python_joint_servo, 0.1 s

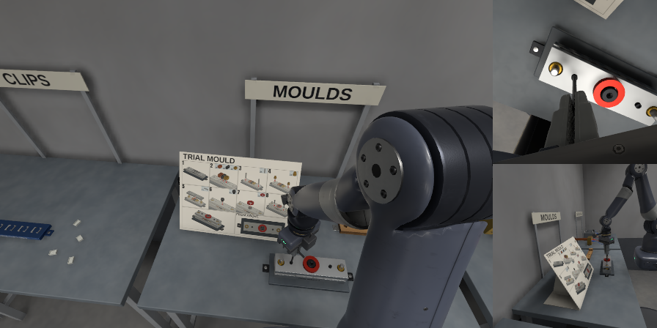R joints -21 29 114 -1 40 152, 360 111 147, -3 -3 -100, 77 -64 -1, 4. Torso joints 586. Base. Camera 21 173 796, 70 17 -69, 24 -97 0
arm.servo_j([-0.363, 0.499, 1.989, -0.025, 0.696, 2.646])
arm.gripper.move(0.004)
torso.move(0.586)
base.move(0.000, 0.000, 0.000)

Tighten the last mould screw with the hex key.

arm.servo_j([-0.369, 0.483, 1.988, -0.040, 0.715, 2.637])
arm.gripper.move(0.000)
